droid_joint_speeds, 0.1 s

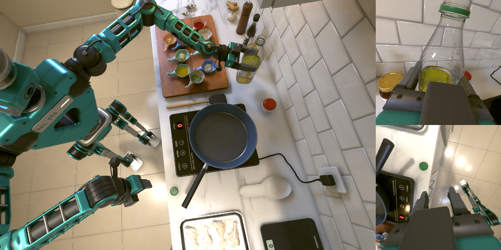R joints 107 20 -96 92 -81 83 -87, 477 -28 166, 15 7 -99, -37 -92 -12, 52. L joints 73 91 -90 86 -14 -22 110, 525 671 162, 88 45 -17, 46 -89 -2, 78. Torso joints 229. Camera 615 127 812, -22 20 -96, 80 60 -6

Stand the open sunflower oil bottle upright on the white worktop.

[0.00, 0.00, 0.00, 0.00, 0.00, 0.00, 0.00, 0.45, -0.08, -0.05, -0.07, -0.05, -0.32, -0.05, 0.36, 0.33, 0.000]
